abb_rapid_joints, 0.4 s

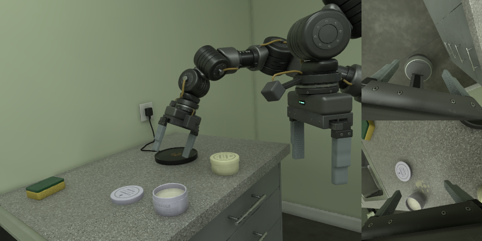R joints 118 23 -127 57 -54 27 8, 757 -294 108, 42 16 -89, -72 -55 -43, 110. L joints 146 -4 -141 91 -32 55 -172, 524 61 163, 0 0 -100, 0 -100 0, 110. Torso joints 627. Camera 780 485 343, -7 -98 -19, -99 9 -9
T_ROB_R: MoveAbsJ [117.8,22.9,-126.6,57.3,-53.8,27.5,8.1], vmax, fine, tool0;
T_ROB_R: g_MoveTo 110.0;
T_ROB_L: MoveAbsJ [146.3,-3.9,-141.5,90.7,-32.2,55.5,-172.4], vmax, fine, tool0;
T_ROB_L: g_MoveTo 110.0;
Set_torso [626.5];

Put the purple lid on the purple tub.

T_ROB_R: MoveAbsJ [110.9,19.5,-127.1,47.4,-37.8,23.8,-40.4], vmax, fine, tool0;
Set_torso [625.6];
